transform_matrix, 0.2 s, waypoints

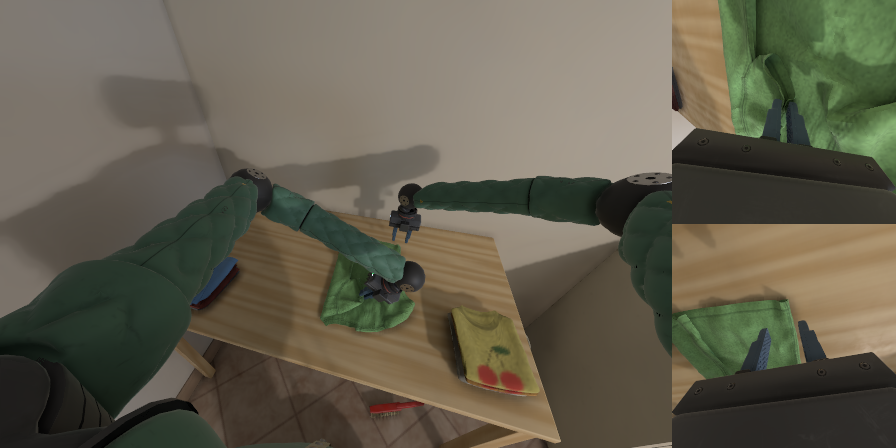R 871 -61 877, -1 0 -100, -1 -100 0, 40. L 615 39 824, 9 57 -82, -12 -81 -58, 9. Base. Camera 149 20 1554, 73 19 -66, 25 -97 0
right matrix: 1.000 -0.013 -0.006 0.871 -0.013 -1.000 0.003 -0.061 -0.007 -0.003 -1.000 0.877; gripper: 0.040
left matrix: 0.988 -0.124 0.091 0.615 -0.154 -0.806 0.571 0.039 0.003 -0.578 -0.816 0.824; gripper: 0.009
base: 0.000 0.000 0.000

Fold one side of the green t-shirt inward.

right matrix: 1.000 -0.014 -0.007 0.871 -0.013 -1.000 0.004 -0.061 -0.007 -0.003 -1.000 0.877
left matrix: 0.988 -0.124 0.091 0.615 -0.154 -0.806 0.571 0.038 0.002 -0.578 -0.816 0.824; gripper: 0.010
